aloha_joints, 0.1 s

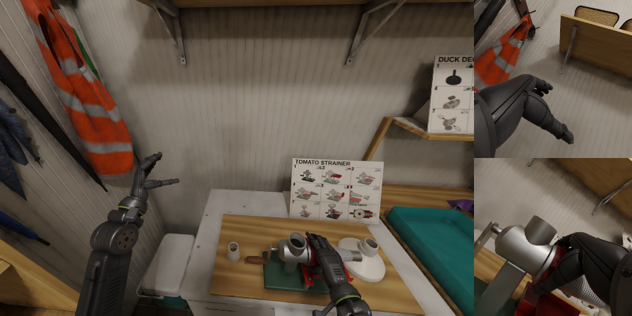R joints 51 71 -110 136 -55 -71 122, 411 -205 166, 70 17 -70, 71 0 71, 79, tips 13 -4 105, 18 92 103, 3 82 105, -11 83 102, -23 81 89. L joints -1 14 13 133 35 -25 50, 508 243 401, 77 -63 0, -53 -64 -55, 81, tips 13 10 103, 18 -89 104, 3 -90 105, -11 -90 102, -24 -88 86. Torso joints 844. Base. Camera 140 6 684, 84 6 -54, 7 -100 0
[-0.013, 0.241, 0.221, 2.318, 0.603, -0.430, 0.877, 1.00, 0.013, 0.010, 0.103, 0.018, -0.089, 0.104, 0.003, -0.090, 0.105, -0.011, -0.090, 0.102, -0.024, -0.088, 0.086, 0.892, 1.243, -1.921, 2.367, -0.955, -1.240, 2.121, 0.98, 0.013, -0.004, 0.105, 0.018, 0.092, 0.103, 0.003, 0.082, 0.105, -0.011, 0.083, 0.102, -0.023, 0.081, 0.089, 0.844, 0.000, 0.000, 0.000]

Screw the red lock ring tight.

[-0.011, 0.240, 0.220, 2.316, 0.601, -0.432, 0.876, 1.00, 0.013, 0.010, 0.103, 0.018, -0.089, 0.104, 0.003, -0.090, 0.105, -0.011, -0.090, 0.102, -0.024, -0.088, 0.086, 1.005, 1.305, -1.866, 2.452, -0.542, -1.094, 1.964, 0.79, 0.013, 0.011, 0.107, 0.017, 0.080, 0.106, 0.003, 0.078, 0.105, -0.011, 0.083, 0.102, -0.023, 0.082, 0.089, 0.843, 0.000, 0.000, 0.000]
